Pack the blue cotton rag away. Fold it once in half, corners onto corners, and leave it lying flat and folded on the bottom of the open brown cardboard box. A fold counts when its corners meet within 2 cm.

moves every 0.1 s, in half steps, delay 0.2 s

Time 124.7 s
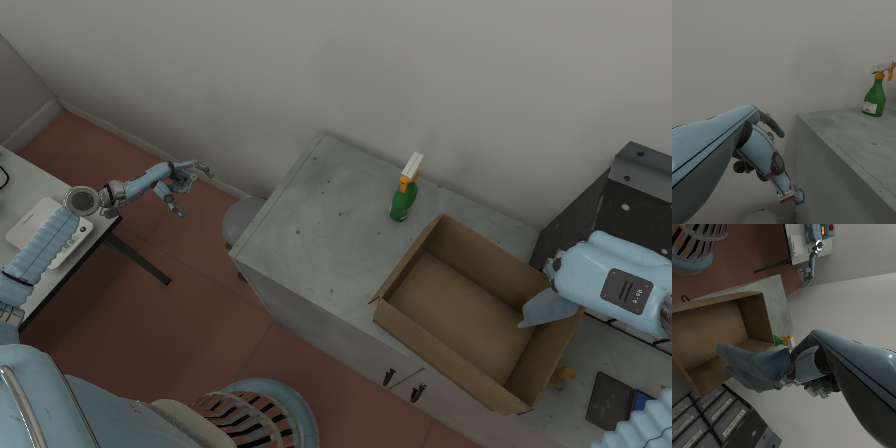C564 R576624288566568533428543555000t518580626i519595628m507571580r490565558l478562551e538624219 L401716373558578478449514415064t516471626i516351627m507431582r490437572l479440563e323691285

hold
hold
hold
hold
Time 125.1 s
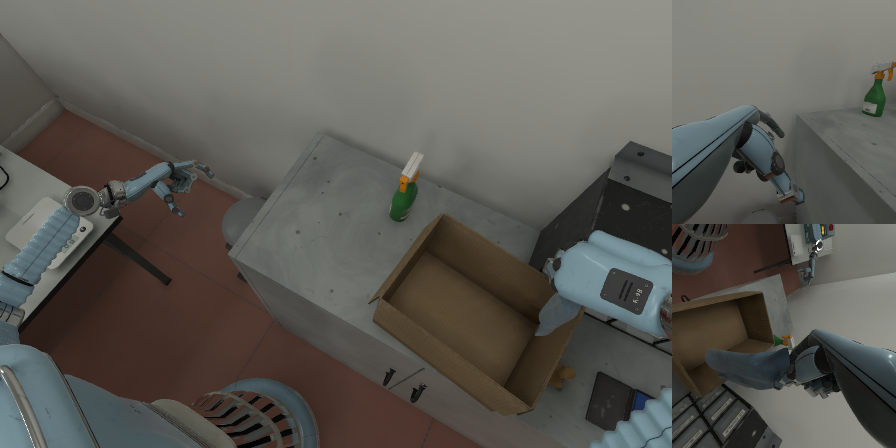C564 R576624288566568533428543555000t518580626i519595628m507571580r490565558l478562551e538624219 L401716373558578478449514415064t516471626i516351627m507431582r490437572l479440563e323691285

hold
hold
hold
hold
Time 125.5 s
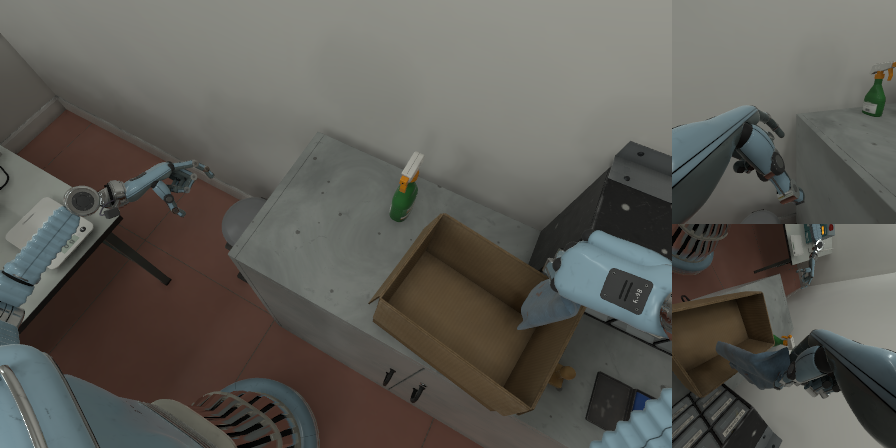C564 R576624288566568533428543555000t518580626i519595628m507571580r490565558l478562551e538624219 L401716373558578478449514415064t516471626i516351627m507431582r490437572l479440563e323691285

hold
hold
hold
hold
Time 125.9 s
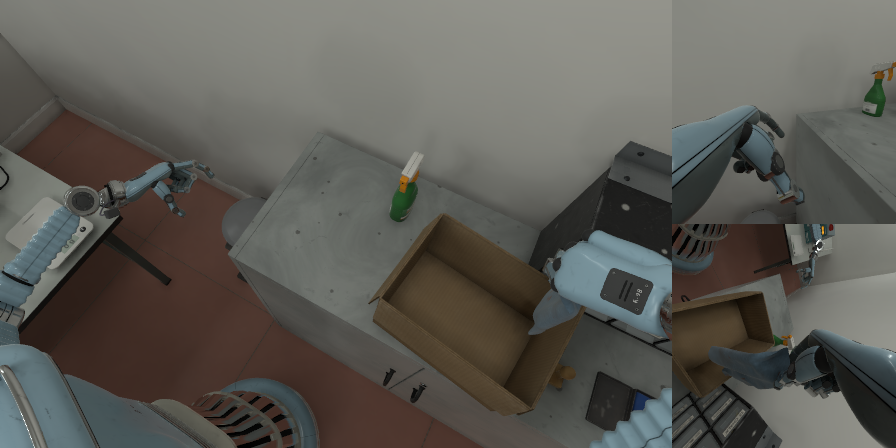C564 R576624288566568533428543555000t518580626i519595628m507571580r490565558l478562551e538624219 L401716373558578478449514415064t516471626i516351627m507431582r490437572l479440563e323691285

hold
hold
hold
hold
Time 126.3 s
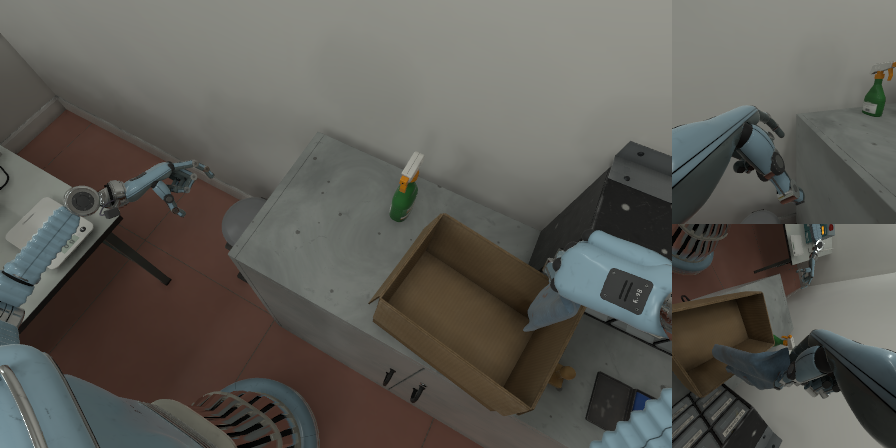C564 R576624288566568533428543555000t518580626i519595628m507571580r490565558l478562551e538624219 L401716373558578478449514415064t516471626i516351627m507431582r490437572l479440563e323691285

hold
hold
hold
hold
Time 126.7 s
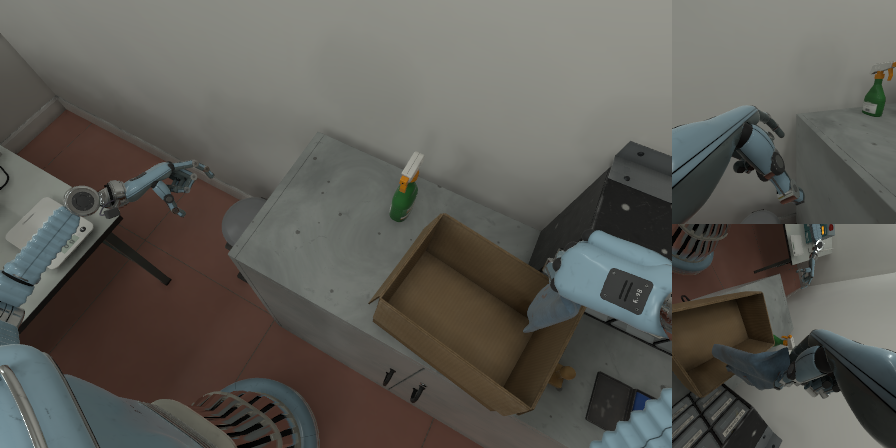C564 R576624288566568533428543555000t518580626i519595628m507571580r490565558l478562551e538624219 L401716373558578478449514415064t516471626i516351627m507431582r490437572l479440563e323691285

hold
hold
hold
hold
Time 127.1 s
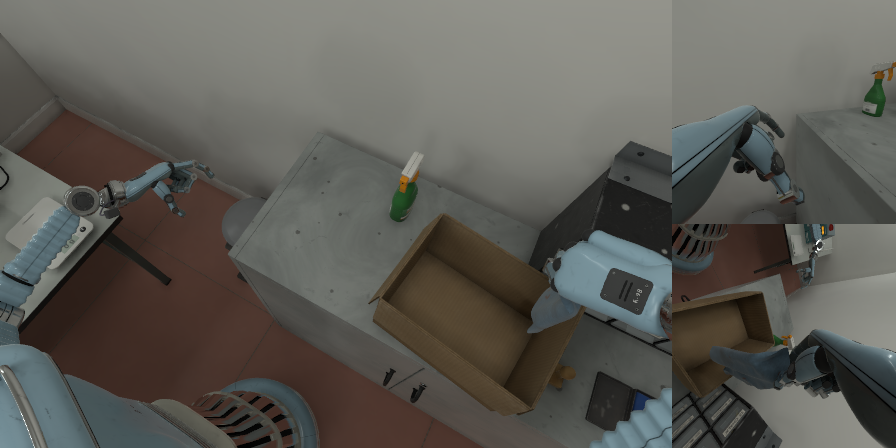C564 R576624288566568533428543555000t518580626i519595628m507571580r490565558l478562551e538624219 L401716373558578478449514415064t516471626i516351627m507431582r490437572l479440563e323691285

hold
hold
hold
hold
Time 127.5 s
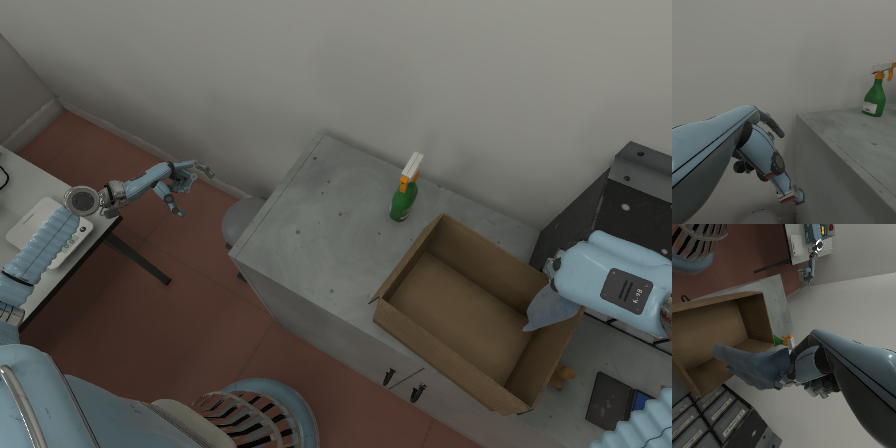C564 R576624288566568533428543555000t518580626i519595628m507571580r490565558l478562551e538624219 L401716373558578478449514415064t516471626i516351627m507431582r490437572l479440563e323691285

hold
hold
hold
hold
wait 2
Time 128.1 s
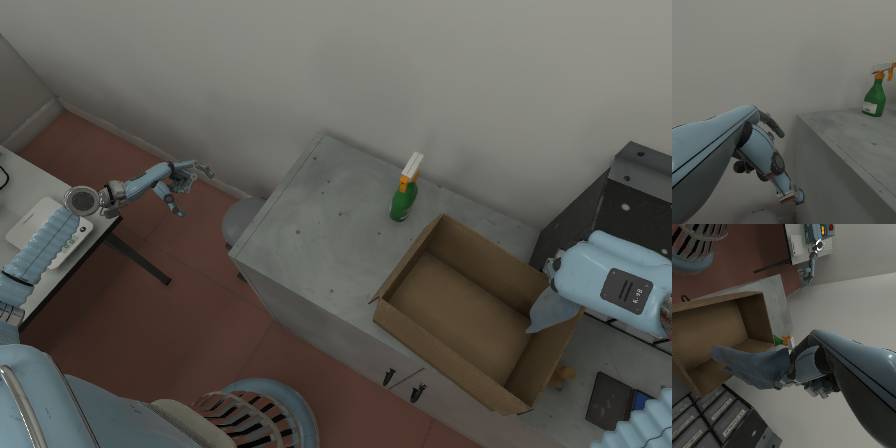C564 R576624288566568533428543555000t518580626i519595628m507571580r490565558l478562551e538624219 L401716373558578478449514415064t516471626i516351627m507431582r490437572l479440563e323691285

hold
hold
hold
hold
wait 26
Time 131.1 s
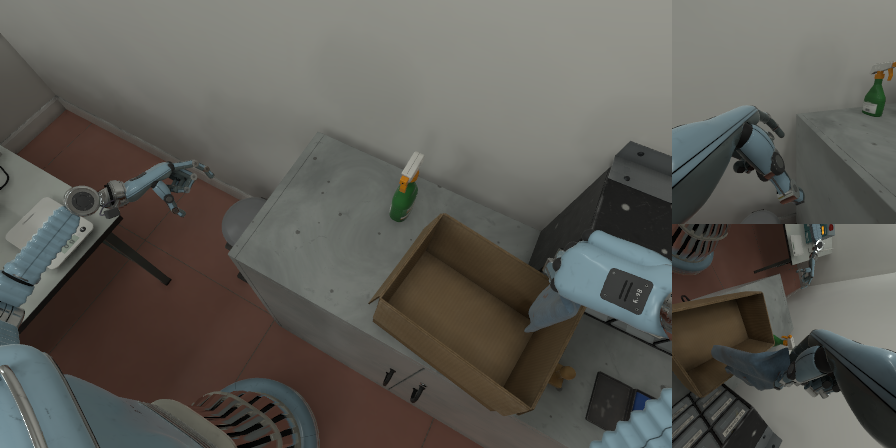C564 R576624288566568533428543555000t518580626i519595628m507571580r490565558l478562551e538624219 L401716373558578478449514415064t516471626i516351627m507431582r490437572l479440563e323691285

hold
hold
hold
hold
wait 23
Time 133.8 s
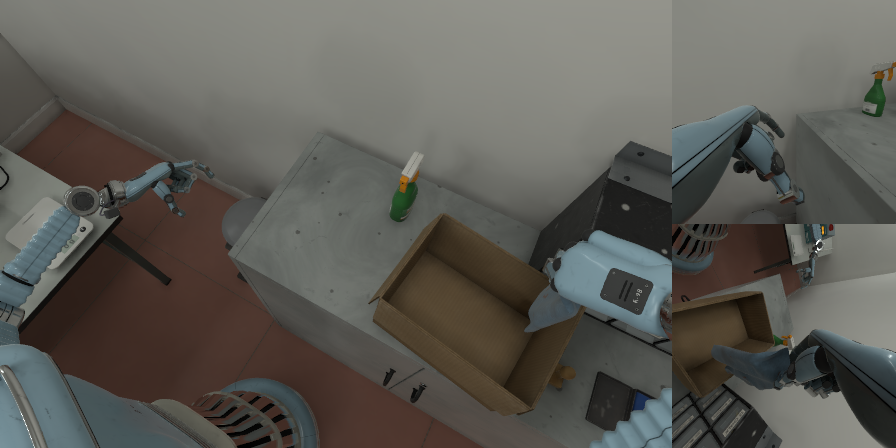C564 R576624288566568533428543555000t518580626i519595628m507571580r490565558l478562551e538624219 L401716373558578478449514415064t516471626i516351627m507431582r490437572l479440563e323691285

hold
hold
hold
hold
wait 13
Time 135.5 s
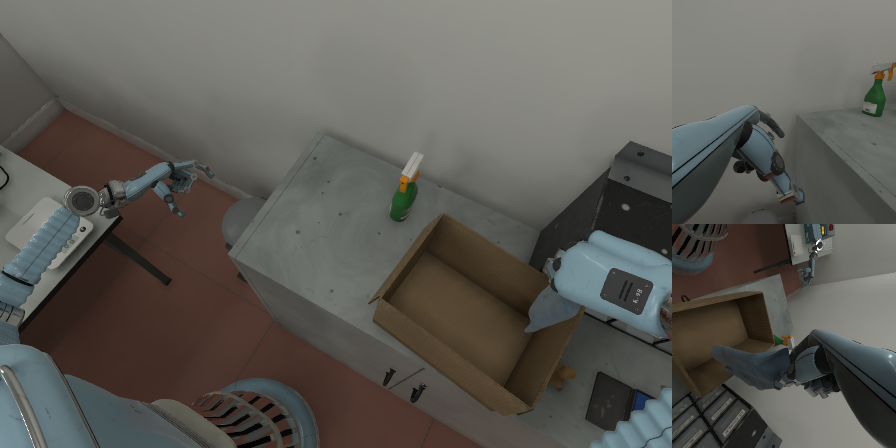C564 R576624288566568533428543555000t518580626i519595628m507571580r490565558l478562551e538624219 L401716373558578478449514415064t516471626i516351627m507431582r490437572l479440563e323691285

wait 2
R509538496492506506500
R518576492482512513500
R522590490478514515500
R519590489478512515500
R519588489476512515500
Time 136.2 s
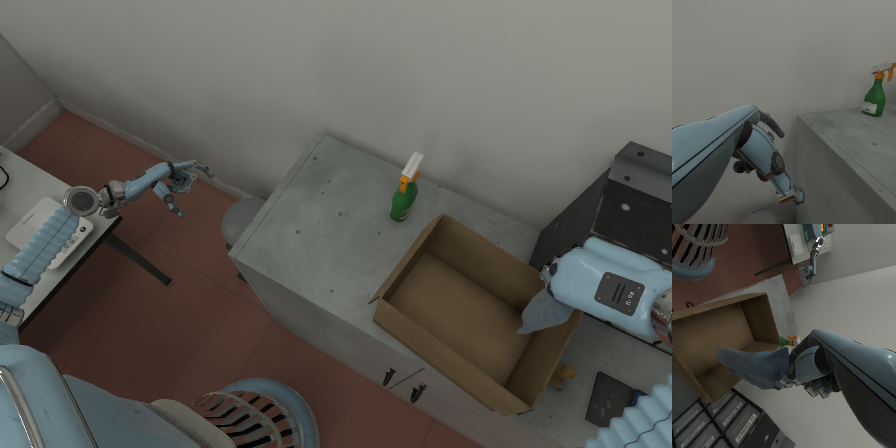C564 R578632287564573525429544555000t518580626i519595628m507571580r490565558l478562551e539627220 L401716373558578478449514415064t516471626i516351627m507431582r490437572l479440563e323691285

R519588489476514515500
R520590491478514515500
R522590490477514513500
R522590490477514513500
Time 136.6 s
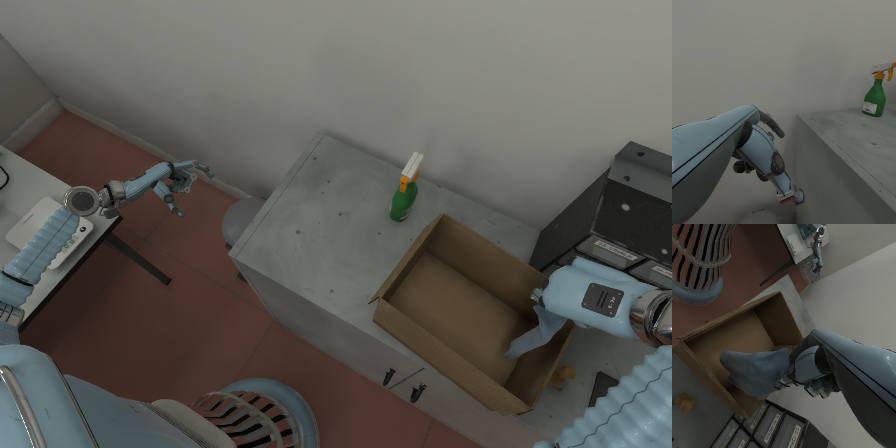C564 R582650284557582508429545554000t518580626i519595628m507571580r490565558l478562551e539632223 L401716373558578478449514415064t516471626i516351627m507431582r490437572l479440563e323691285

R517586494480512514500
R498570505485510511500
R480552518493506508500
R468540526498502505500
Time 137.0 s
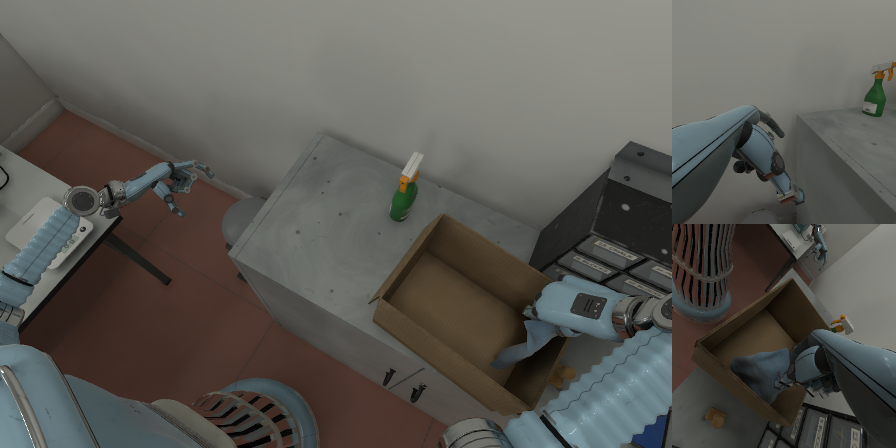C564 R587674281546588486429546554000t518580626i519595628m507571580r490565558l478562551e537634233 L401716373558578478449514415064t516471626i516351627m507431582r490437572l479440563e323691285

R461534531503500505500e506540480
R459534534504500505500
R458538533503502507500
R460542532503502507500
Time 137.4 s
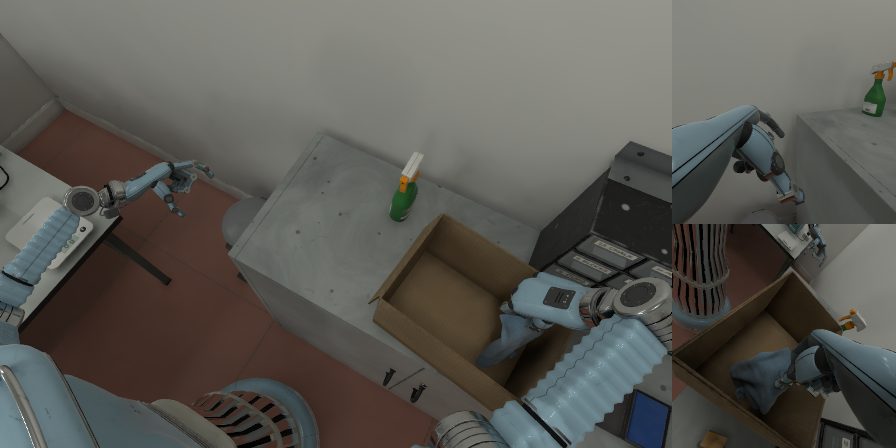C564 R580684286541589482429544554000t518580626i519595628m507571580r490565558l478562551e537642232 L401716373558578478449514415064t516471626i516351627m507431582r490437572l479440563e323691285

R461546531503500507500
R462548528503500507500
R464548527503502507500
R466548527503502507500
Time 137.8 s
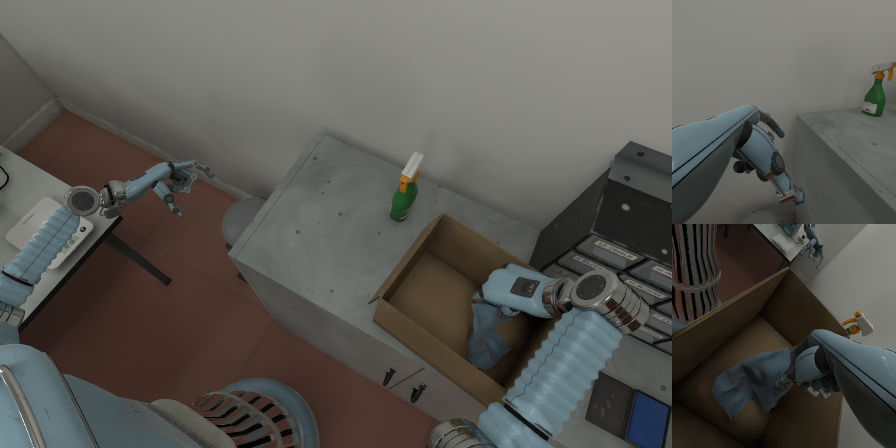C564 R571693293537591483427540556000t518580626i519594628m507571580r490565558l478562551e537651231 L401716373558578478449514415064t516471626i516351627m507431582r490437572l479440563e323690285

R468550526503500507500
R471552524503500507500
R472552521504500509500
R473552523504500509500
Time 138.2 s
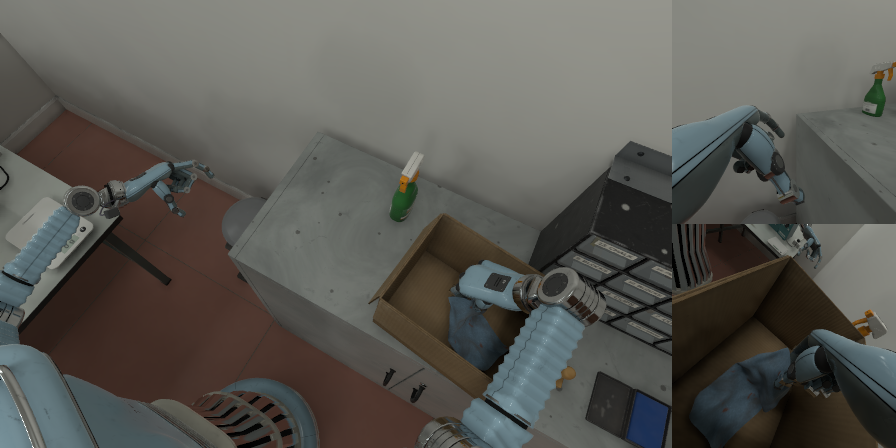C564 R563705299532593484426535557000t518580626i519594628m507571580r490565558l478562551e535658232 L401716373558578478449514415064t516471626i516351627m507431582r490437572l479440563e323690285

R473552523503502507500
R473552523503502505500
R474548521503500505500t500521490m500499497
R484530512502500504500t500514495i503484493r500500502l501500502
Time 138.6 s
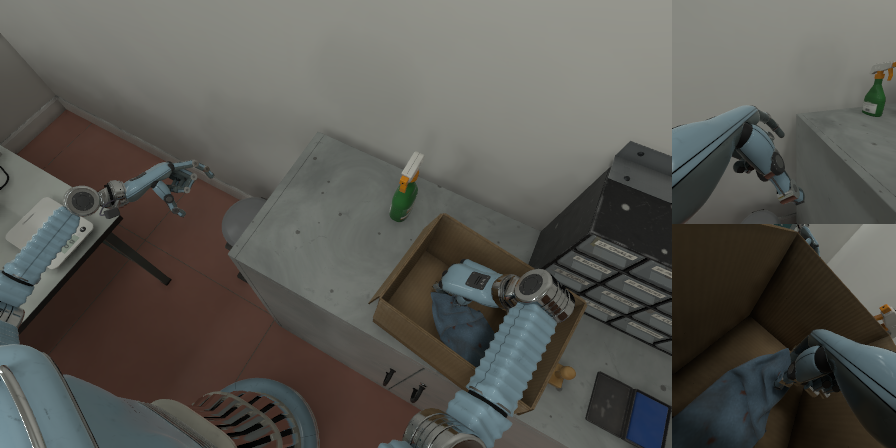C564 R557717305525596486424529558000t518580626i519594628m507571580r490565558l478562551e532665235 L401716373558578478449514415064t516471626i516351627m507431582r490437572l479440563e323690285

Rt498498500i499503498m500498500r500500505l501499503
Rt498491500i496516499m501498501r500499511l502499510
Rt497486500i494519499r500499507l501499506
Rt498486500i496517500m501500501
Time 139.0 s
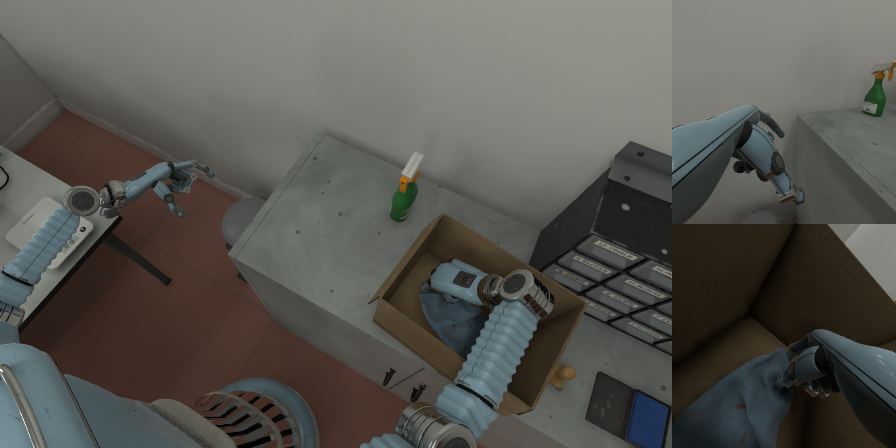C564 R553724308523596487423526559000t519580626i523595628m506571580r490564560l478562553e530668237 L401716373558578478449514415064t516471626i516351627m507431582r490437572l479440563e323690284

Rt498492501i498506500r500500503l501500502
Rt500496501i499500500
Rt500500501
R496500502r500500502l501500502
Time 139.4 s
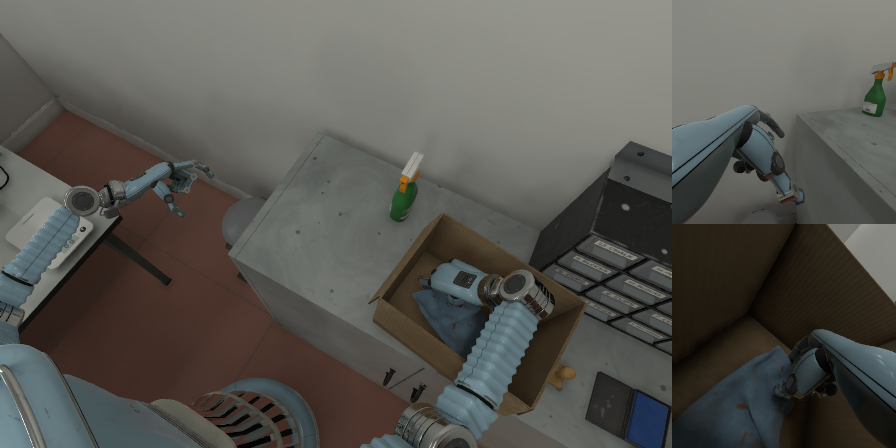C564 R553723308523596487423526559008t516567626i516614627m507569581r490563567l479561559e530668237 L401716373558578478449514415064t516471626i516351627m507431582r490437572l479440563e323690284

R494500505t500506497
Rt499502498
R498498501t499501499
hold
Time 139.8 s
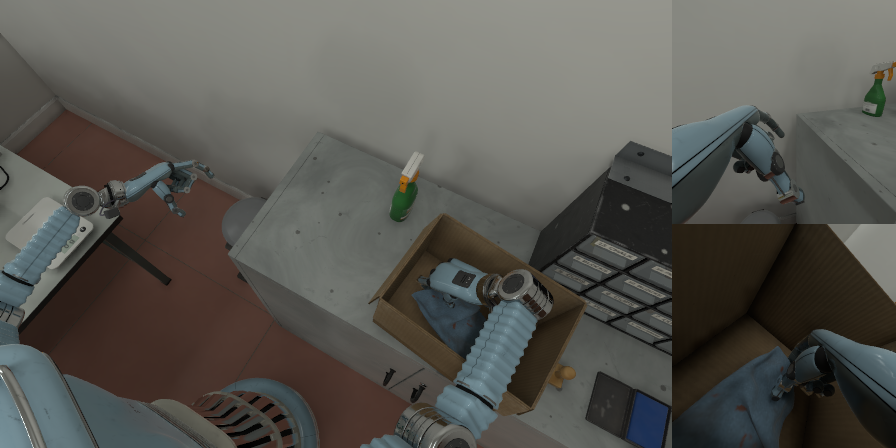C564 R552723308523596487423526559011t517565628i516613627m507571582r490564571l479561562e530669237 L401716373558578478449514415064t516471626i516351627m507431582r490437572l479440563e323690285

R499500498
hold
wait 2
R500486500505500506500t499492501i500509500
R500474500510500513500
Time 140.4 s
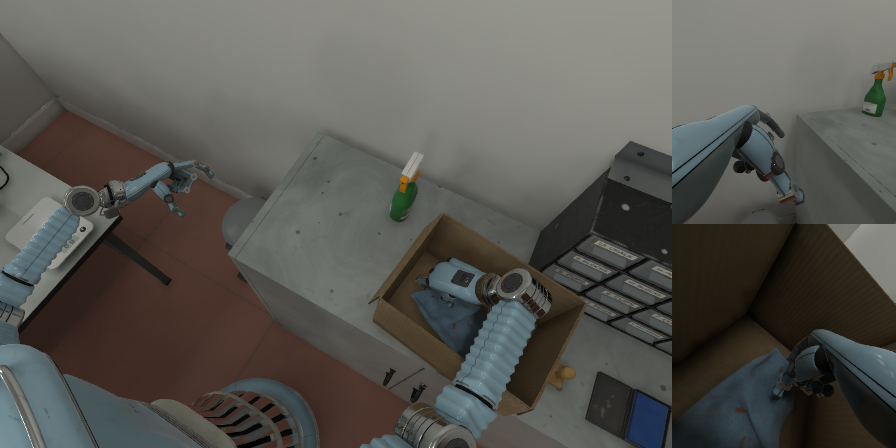C564 R552723308523596487423526559010t517565627i516613627m507570582r490564571l479561563e530669237 L401716373558578478449514415064t516471626i516351627m507431582r490437572l479440563e323690285

R500468500510500513500
R500464500508500512500
R499458498506500508500
R499452498
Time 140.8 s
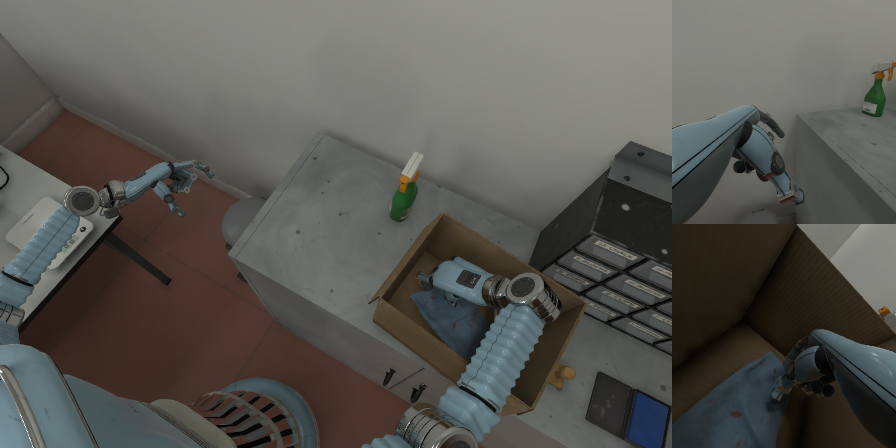C564 R552719309516598492422517560020t517558628i516621627m507569582r490564571l479561563e531668237 L401716373558578478449514415064t516471626i516351627m507431582r490437572l479440563e323690285

R499448498501500502500
R500450500
R500468500
hold
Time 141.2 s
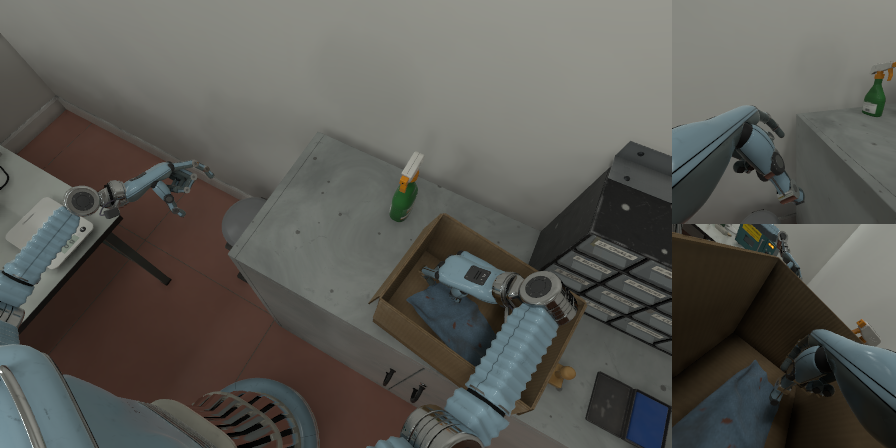C564 R551709309512599495421512560021t517558628i516621627m507569582r490564571l479561563e532665236 L401716373558578478449514415064t516471626i516351627m507431582r490437572l479440563e323690285

hold
hold
R508502483493492494500t499504499i500495500
R517506466488486488500
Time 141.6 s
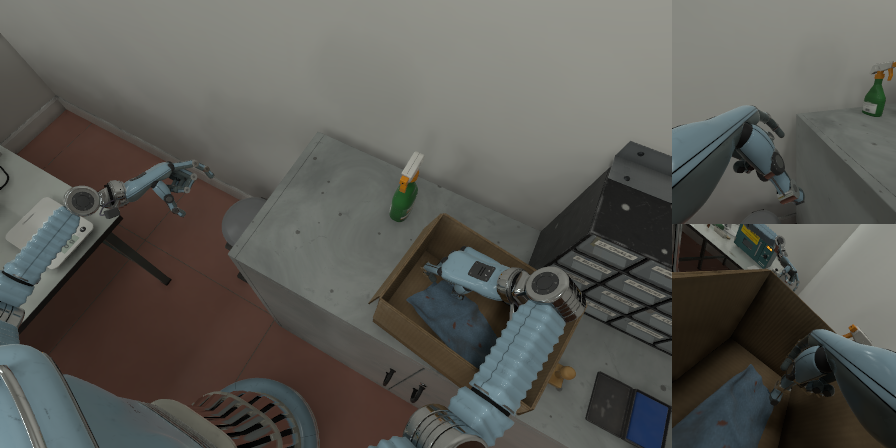C564 R551705309512599495421512560021t517558628i516621627m507569582r490564571l479561563e533663236 L401716373558578478449514415064t516471626i516351627m507431582r490437572l479440563e323691285

R521508460484484485500t499505499i500495500
R520508458484484485500t499505499i501495500
R521510460486484484500t499505499i501495500
R519514460487484486500t499505499i500495500
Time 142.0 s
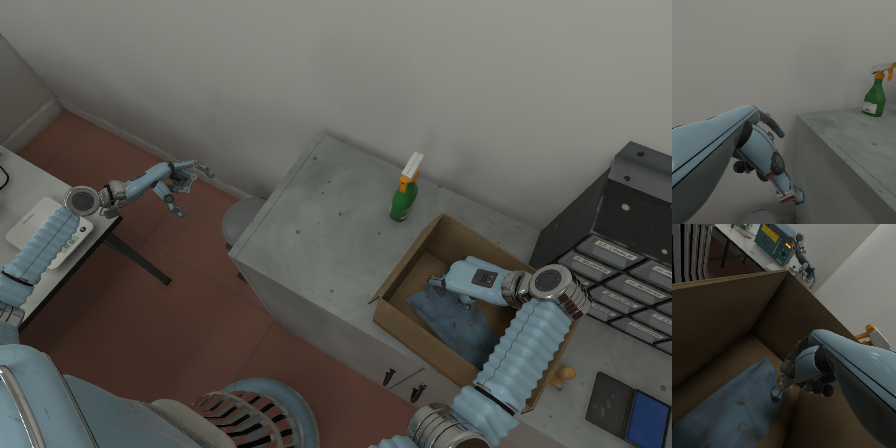C564 R555706302520597489418522552015t517562627i516617627m507570582r490564571l479561563e533660236 L401716373558578478449514415064t516471626i516351627m507431582r490437572l479440563e323690284

R517520461487484486500t499505501i500495500e506492489
R518524463487486486500t499505500i500495500
R516526464489486485500t499505499i500495500
R516528464491486484500t499505499i500495500
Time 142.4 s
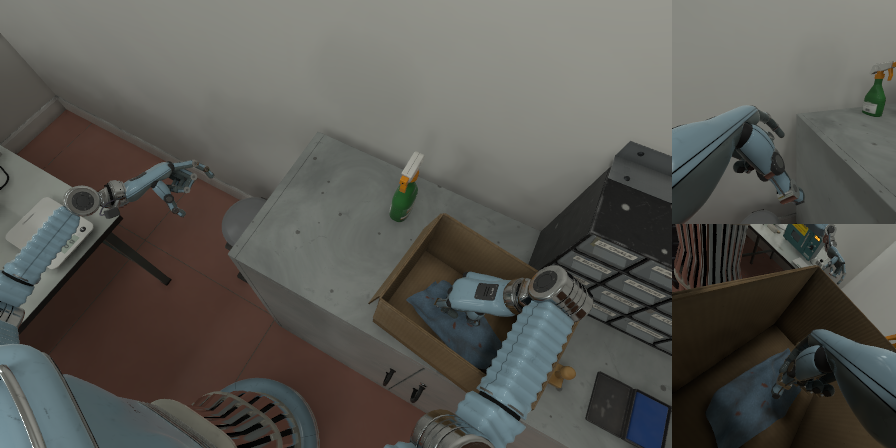C564 R561710292534592482415538537005t518568627i516610627m507570582r490564571l479561563e534659234 L401716373558578478449514415064t516471626i516351627m507431582r490437572l479440563e323690285

R515530466491488486500t499504499i500496500m499500500
R513528472492490488500i500495500
R509528481494494492500
R505526487496496495500i500496500
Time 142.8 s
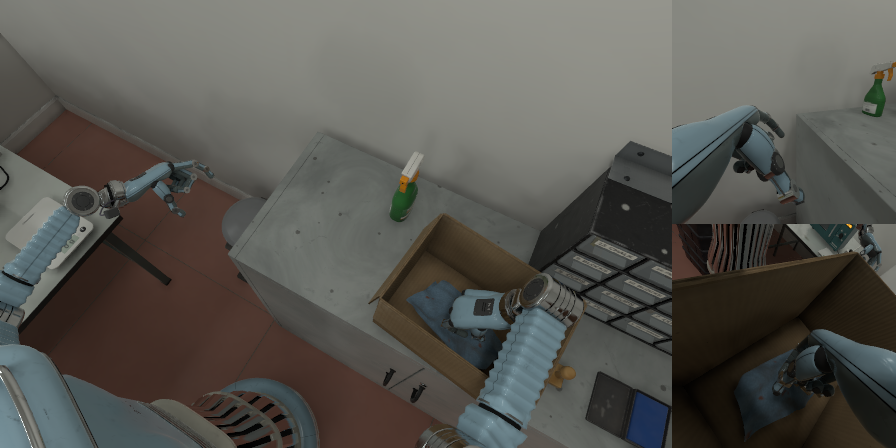C564 R565716285546587480417550526000t518572627i517606627m507570582r490564571l479561563e535660230 L401716373558578478449514415064t516471626i516351627m507431582r490437572l479440563e323690285

R501528493t499499500i500495500
R499526498t499494501i501495500
R500526500
R501524502t499497501i500495500
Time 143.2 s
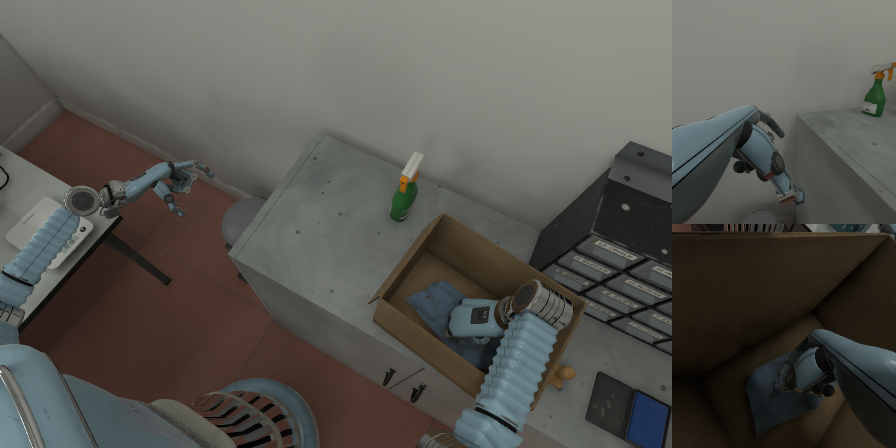C564 R566721282549585479418553522000t518574626i517603627m506569581r490564571l479561563e535663228 L401716373558578478449514415064t516471626i516351627m507431582r490437572l479440563e323690285

R503516507i500495500
R507504515i500495500
R510502517i500495500m501500500
R509502520i500495500
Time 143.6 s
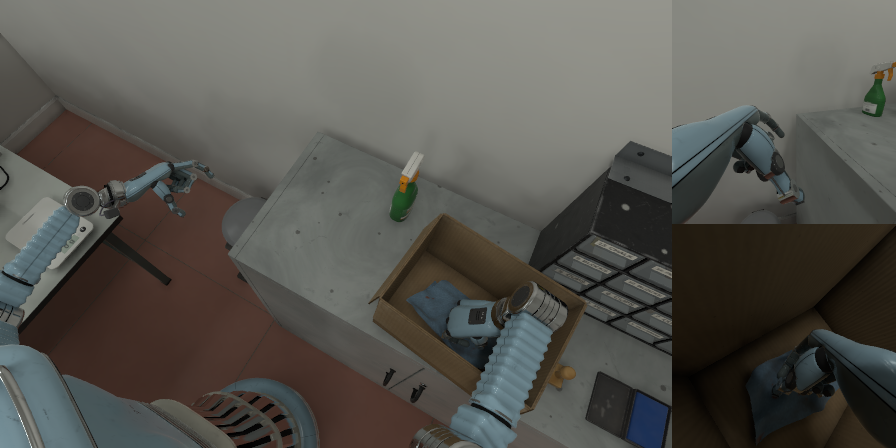C564 R566726283549585479418553522000t517570628i518599627m506569581r490564571l479561563e534664230 L401716373558578478449514415064t516471626i516351627m507431582r490437572l479440563e323690284

R511500519i500495500
R510498517i500495500
R508498518t499502500i500499500
R508494516t500512497i501494498m500500499r500499499l501500499
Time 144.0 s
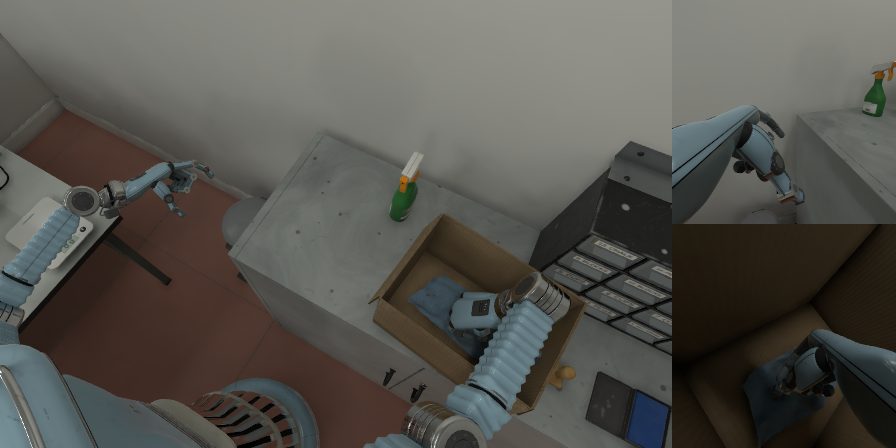C564 R569726288548585479418553522000t517569628i518594628m507569581r490564571l479561563e532662238 L401716373558578478449514415064t516471626i516351627m507431582r490437572l479440563e323690284

R505472511t501520494i503486495m500499496r500499496l501500497
R501446506504502498500t501525490i504478490l501500496
R498434514513508494500t501523491i504480491m500499496r500500496l501500496
R497434521522512490500t501521491i503482491m500499496r500500496l501500497
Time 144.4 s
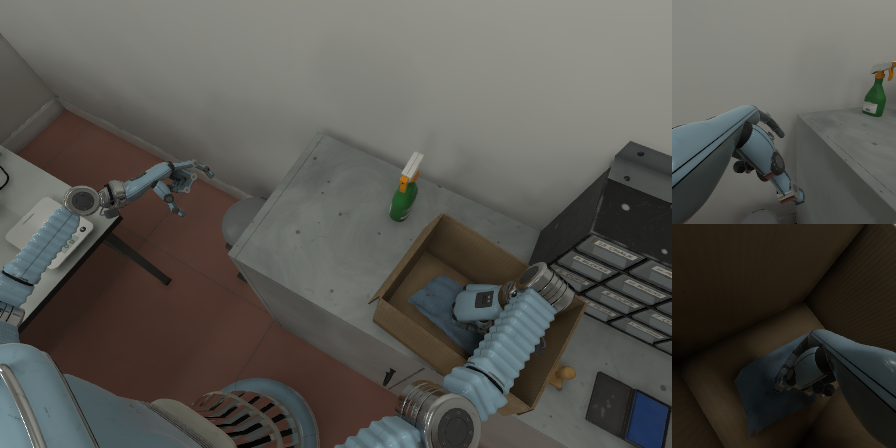C564 R570722291549585479418553523000t518577626i520588626m507571580r491563569l480560561e530658245 L401716373558578478449514415064t516471626i516351627m507431582r490437572l479440563e323690284

R495434527528514489500t500516493i502487494m500499496r500500496l501500497
R492434530530516488500t500511494i502492496m500499496r500500496l500500497
R492434530530518488500t500506496i501497499m500499496r500500496l500500497
R493438528529516491500t500493500i499508503m500496504r500500508l500500507e512494455
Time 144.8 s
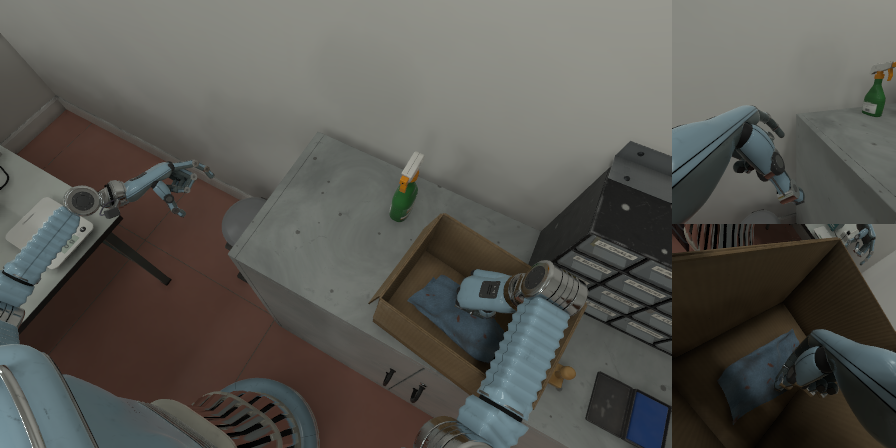C564 R569709295553584487424554537000t517579626i519588626m507573578r491563565l480561557e535658232 L402716373558578478449514415064t516471626i516351627m507431582r490437572l479440563e323690285

R494462516518508496500i498508503
R498488505
R501500502500500500500t499499500r499501502l501501502
hold
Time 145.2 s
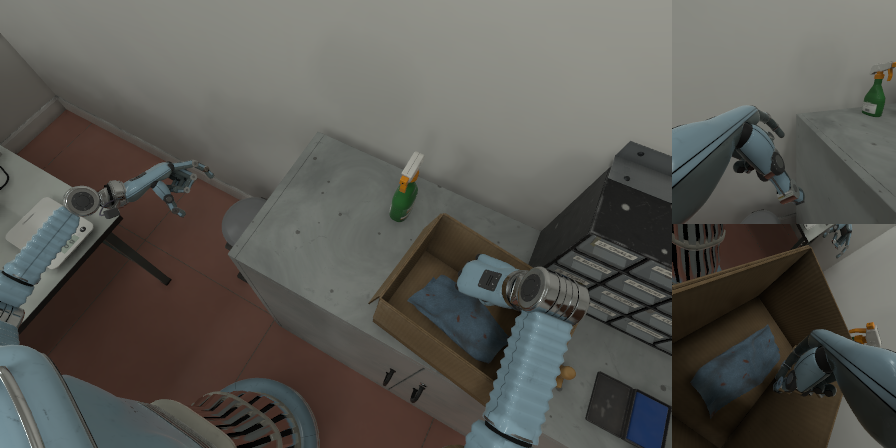C564 R568696301558581497433550554000t517573626i519596628m507569581r491562571l479560562e538657223 L401716373559578478449514415064t516471626i516351627m507431582r490437572l479440563e323691285

Rt500502500l501500500
Rt500504500
R502508490496500500500t500505500
R509528467483498501500
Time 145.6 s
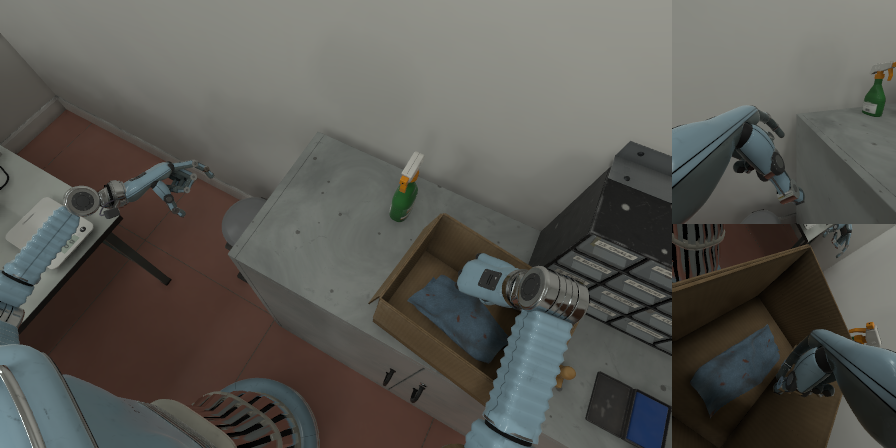C564 R568696302558581497433550554000t516573626i518597628m507569582r490563571l479561563e538657223 L401716373558578478449514415064t516471626i516351627m507431582r490437572l479440563e323690284

R513546448470496501500t499505499m500499500
R513550443465496501500i500502500
R513550443465496501500
R513552443468498502500t499501499i500500499m500498499
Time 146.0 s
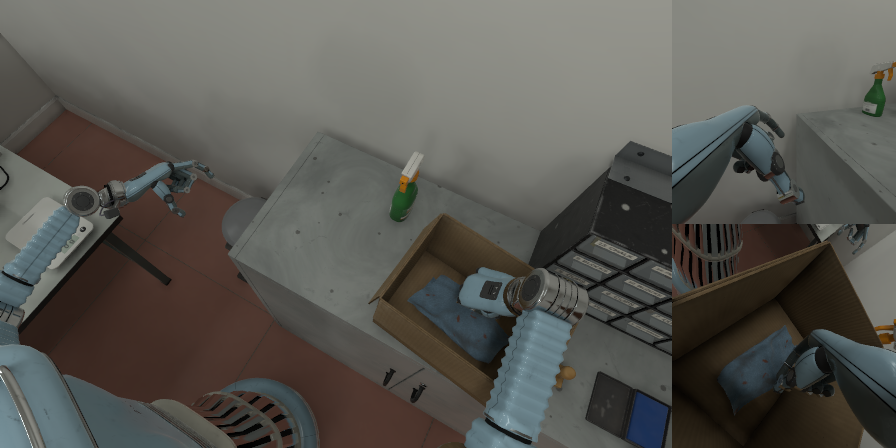C564 R570704293558580485431558544000t516575627i518598628m507571582r490563571l479561563e537657224 L401716373558578478449514415064t516471626i516351627m507431582r490437572l479440563e323690284

R513550448470498501500t499501499m500498497r500500497l501500497
R511546457474496501500m500499496r500500496
R507542472480498500500i500499500m500499496l501500496
R503538488488500499500m500499496r500500496l501500497
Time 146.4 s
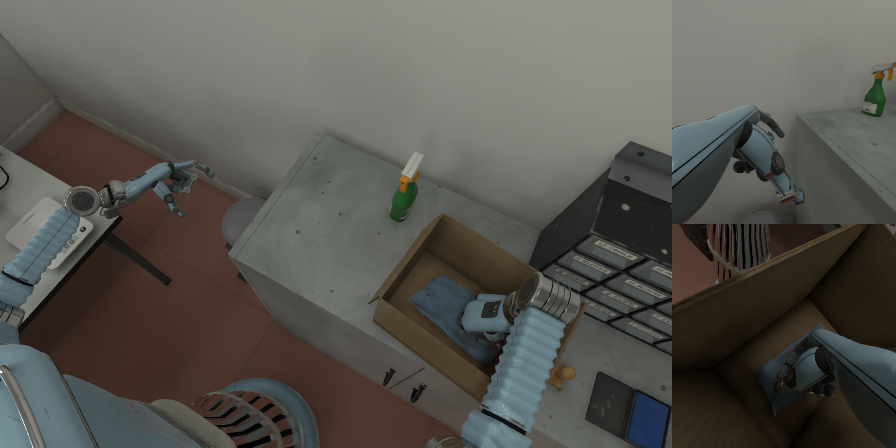C564 R573715280558575468430566528000t516575626i518598628m507571581r490563570l480561561e536659227 L401716373558578478449514415064t516471626i516351627m507431582r490437572l479440563e323690285

R502536499m500499496l500500497
R503534505r499501497
R502528510t500507498i501493498m500498497
R501514513t501514495i503483494m500498497r500501498l501500499
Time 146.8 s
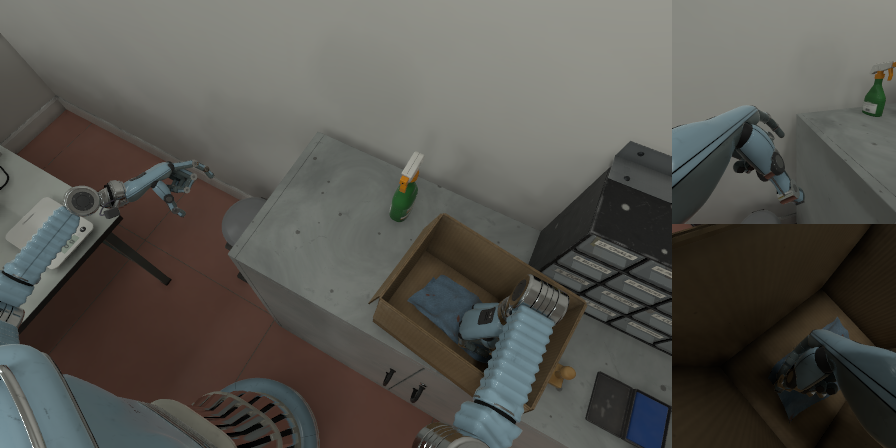C564 R574723278558572463430568522000t516576626i518597628m507571577r491563566l479561557e535661231 L401716373558578478449514415064t516471626i516351627m507431582r490437572l479440563e323690284

R502504514t502520491i504478490m500499496r500501497l501501497
R505502515t499498501i498502502m501498504r500500503l501500503
R505500515t500500501i498501503m501498506r500500508l501499507
R504500518l501499507
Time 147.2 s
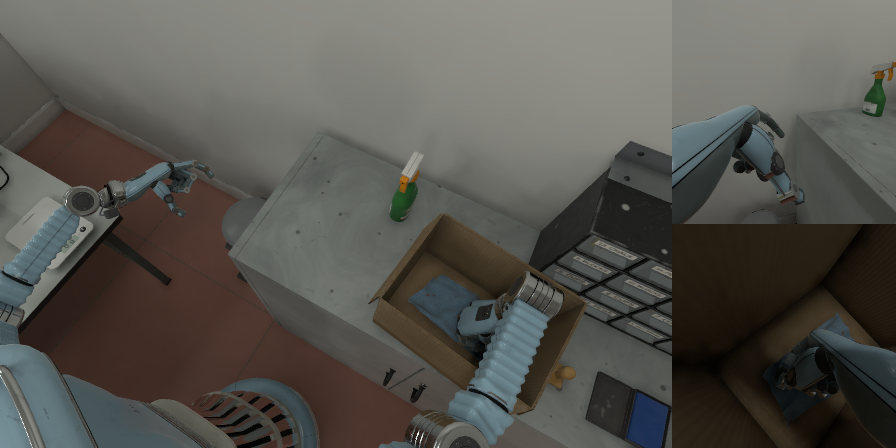C564 R575726281558572463430568523000t516580625i520589625m506571575r491563563l479562555e533662235 L401716373558578478449514415064t516471626i516351627m507431582r490437572l479440563e323690284

R503492516t500501500
R499468512t499499499
R495448509502500499500i500499500
R497444512509504496500t499499500
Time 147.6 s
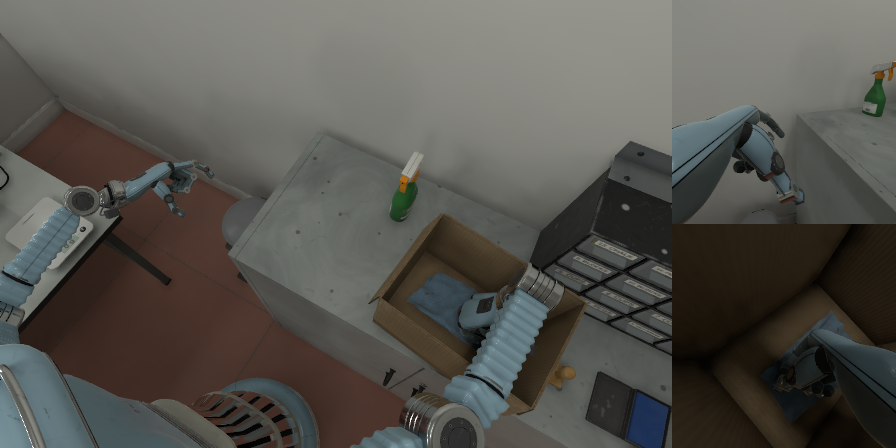C564 R575725284558572463430568523000t517576627i519591628m507572578r491563571l479560563e531660241 L401716373558578478449514415064t516471626i516351627m507431582r490437572l479440563e323690284

R499452518516508491500t499500500
R501458522521512488500m500499502
R503458521524514489500t499498500i499502499
R504458522525514488500t499499500i499500499m500499499r500500497l501500498
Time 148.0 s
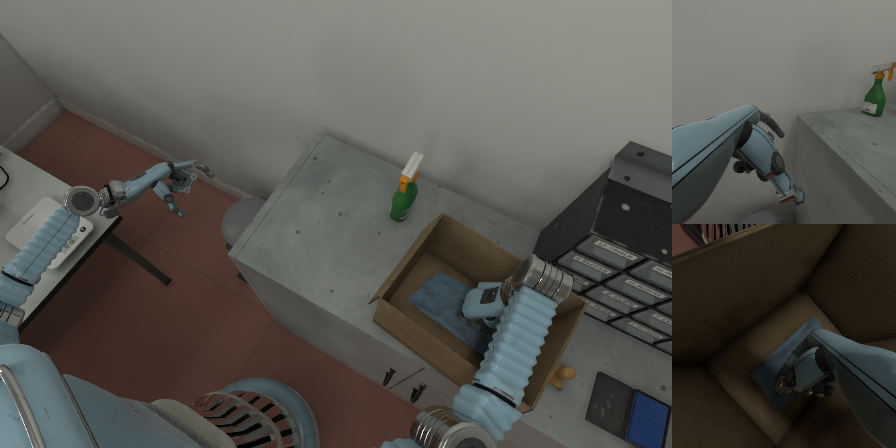C564 R575713288560572467435569531000t517574627i519591628m507570580r491563571l479560563e534657236 L401716373558578478449514415064t516471626i516351627m507431582r490437572l479440563e323691284

R502458523525514488500i500500499m500498497r500499496l501500496
R501460522525514488500t500501499m500499496e511492457
R502466519522510490500m500499496r500500496l501500497
R501482511511504495500m499499496l500501497
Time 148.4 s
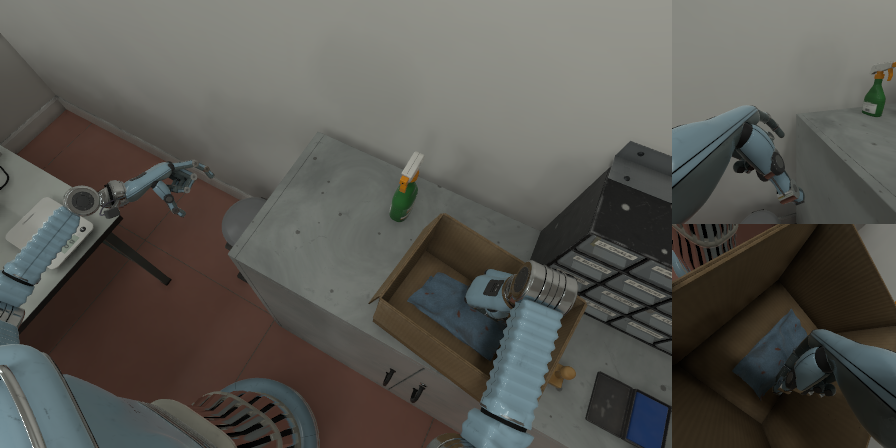C564 R575704294564572474445567551000t517573627i519591627m507569579r491563568l480560560e537657227 L401716373559578478449514415064t516471626i516351627m507431582r490437572l479440563e323691285

Rr499501497
Rt500502499i501499499
R501500497t500509496i502489496
Rt501516493i504481492m500500497r500500498l501500498
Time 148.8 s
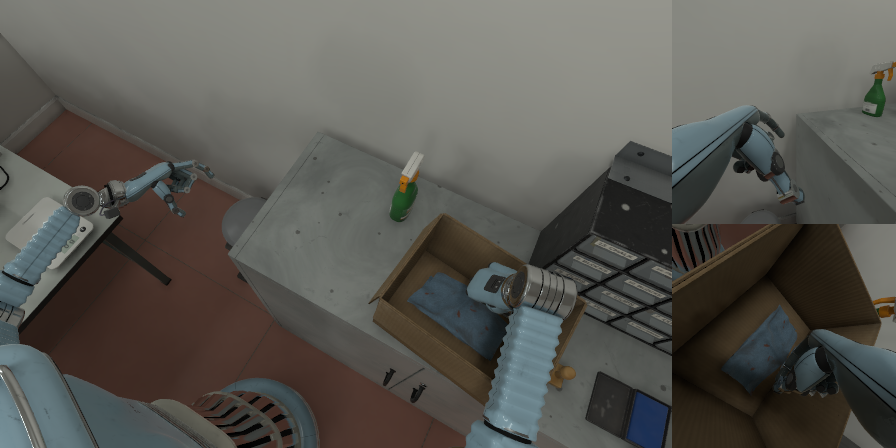C564 R576700296566572477450564557000t517574626i519591627m507568575r491563565l479561557e538656223 L401716373558578478449514415064t516471626i516351627m507431582r490437572l479440563e323691285

Rt501516493i504481492m500500496r500500496l501500497
Rt501511495i503488495
R499500498t501506497i502494498m499500496r500500496l500500497
Rt501502499i502499500m499500496r500500497l500500497
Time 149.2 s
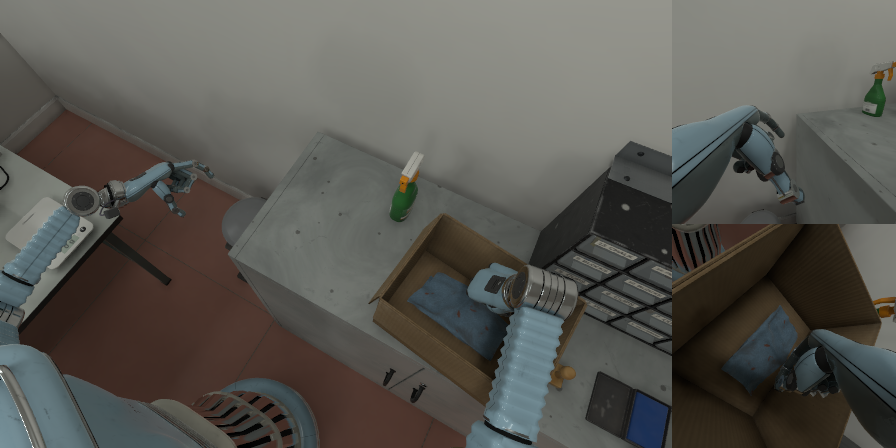C564 R576700296565572477449564557000t516577624i519586625m507569572r491563562l479562554e538656222 L401716373558578478449514415064t516471626i516351627m507431582r490437572l479440563e323690284

Rt501497500i501505501m499500496r500500497
Rt500495501i499507502m500500496r500501497l500501497
R498502501m500499499r499502500l501500500
R480516518502494510500t499499500i499501500m500499503r500501503l501500503
